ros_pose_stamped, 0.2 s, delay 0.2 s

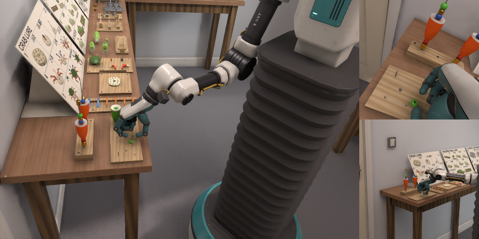R 492 -308 31, 17 20 -97, 77 -64 0, 12, tips 18 28 107, 17 67 108, 6 43 74, -10 40 66, -21 39 60. Base. Camera 949 247 691, -61 -49 -62, -69 72 10
pose: {position: {x: 0.4919, y: -0.3076, z: 0.0306}, orientation: {x: -0.899, y: -0.419, z: -0.118, w: 0.054}}
gripper: {position: 0.0124}
thumb: {thumb_x: 0.0175, thumb_y: 0.0275, thumb_z: 0.1068}
index: {index_x: 0.0174, index_y: 0.0666, index_z: 0.1082}
middle: {middle_x: 0.0064, middle_y: 0.0432, middle_z: 0.0740}
ring: {ring_x: -0.0097, ring_y: 0.0401, ring_z: 0.0660}
little: {little_x: -0.0210, little_y: 0.0389, little_z: 0.0596}
base: {forward: 0.0000, left: 0.0000, turn_left: 0.000}

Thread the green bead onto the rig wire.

pose: {position: {x: 0.4951, y: -0.3067, z: 0.0215}, orientation: {x: -0.899, y: -0.419, z: -0.118, w: 0.054}}
gripper: {position: 0.0126}
thumb: {thumb_x: 0.0176, thumb_y: 0.0272, thumb_z: 0.1068}
index: {index_x: 0.0173, index_y: 0.0668, index_z: 0.1083}
middle: {middle_x: 0.0064, middle_y: 0.0432, middle_z: 0.0741}
ring: {ring_x: -0.0097, ring_y: 0.0402, ring_z: 0.0663}
little: {little_x: -0.0216, little_y: 0.0389, little_z: 0.0597}
base: {forward: 0.0002, left: 0.0001, turn_left: 0.000}
